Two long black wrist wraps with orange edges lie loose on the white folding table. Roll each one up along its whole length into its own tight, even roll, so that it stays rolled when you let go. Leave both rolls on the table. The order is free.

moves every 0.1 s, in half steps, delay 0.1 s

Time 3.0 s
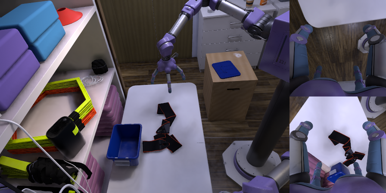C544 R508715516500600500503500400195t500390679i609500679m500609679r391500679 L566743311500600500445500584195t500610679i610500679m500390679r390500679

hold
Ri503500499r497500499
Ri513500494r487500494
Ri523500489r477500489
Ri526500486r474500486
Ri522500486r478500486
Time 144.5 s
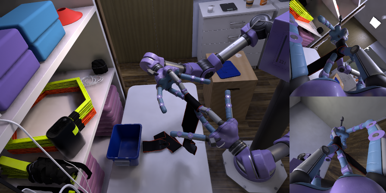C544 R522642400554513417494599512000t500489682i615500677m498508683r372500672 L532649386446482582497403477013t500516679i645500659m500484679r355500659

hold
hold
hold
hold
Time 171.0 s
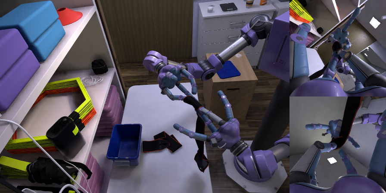C544 R526641402554513417576450541018t500481679i646500657m500519679r354500657 L533648384446482582497403477000t500509683i615500677m500492683r384500677

hold
hold
hold
hold
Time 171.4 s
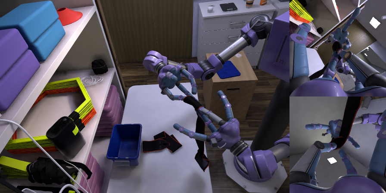C544 R526641402554513417576450541018t500481679i646500657m500519679r354500657 L533648385446482582497403477000t500509683i615500677m500492683r384500677

hold
hold
hold
hold
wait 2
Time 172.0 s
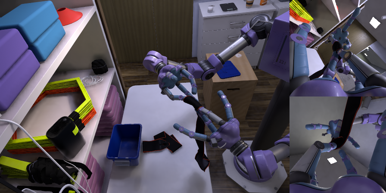C544 R526641402554513417576450541018t500481679i646500657m500519679r354500657 L533648385446482582497403477000t500509683i615500677m500492683r384500677

hold
hold
hold
hold
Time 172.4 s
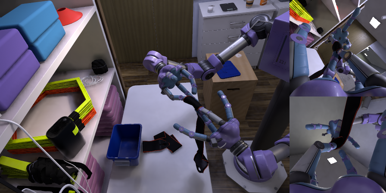C544 R526641402554513417576450541018t500481679i646500657m500519679r354500657 L533648385446482582497403477000t500509683i615500677m500492683r384500677

hold
hold
hold
hold
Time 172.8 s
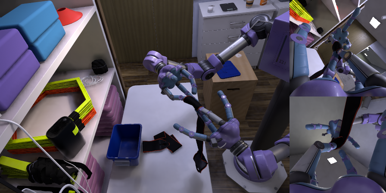C544 R526641402554513417576450541018t500481679i646500657m500519679r354500657 L533648385446482582497403477000t500509683i615500677m500492683r384500677

hold
hold
hold
hold
